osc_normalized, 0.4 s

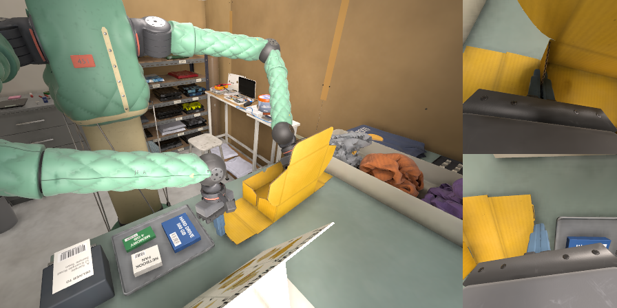R 712 145 23, 20 1 -98, 24 -97 4, 0. L 697 543 33, 64 7 -76, 11 -99 0, 2. Base. Camera 1095 -71 560, -71 47 -51, 55 83 0

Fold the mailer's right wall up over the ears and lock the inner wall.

[-0.007, 0.004, 0.036, 0.029, -0.235, -0.008, 1.00, 0.000, 0.000, 0.000, 0.000, 0.000, 0.000, 1.00, 0.000, 0.000, 0.000]
